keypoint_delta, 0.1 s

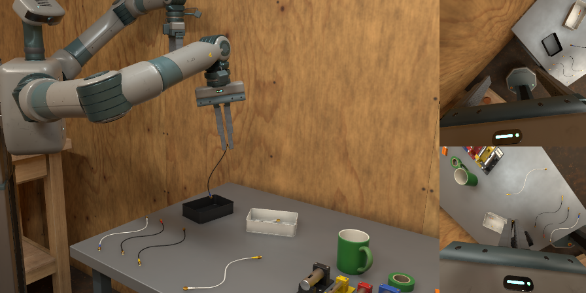R 25 320 1241, 15 99 -1, -99 15 -1, 8. L -163 162 1777, 0 100 0, 27 0 -96, 128. Camera 625, 0 25 97, 100 -1 0

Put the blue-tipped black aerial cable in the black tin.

R492501549494500507511498498 L500500500
